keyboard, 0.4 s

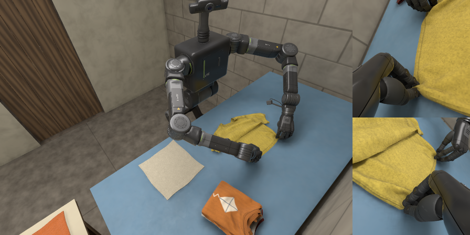R 300 895 589, 3 100 3, 70 -5 71, 0, tips 13 38 126, 22 48 125, 4 51 125, -12 47 121, -28 49 109. L 510 895 723, -1 100 -4, 35 4 94, 0, tips 16 -37 126, 22 -50 126, 5 -49 126, -12 -47 122, -28 -49 109. Base. Camera 1712, -6 69 72, 100 9 0

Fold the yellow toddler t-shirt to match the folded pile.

R> r16 s4 i1 e1 j1 L> d5 r16 i1 e4 j1
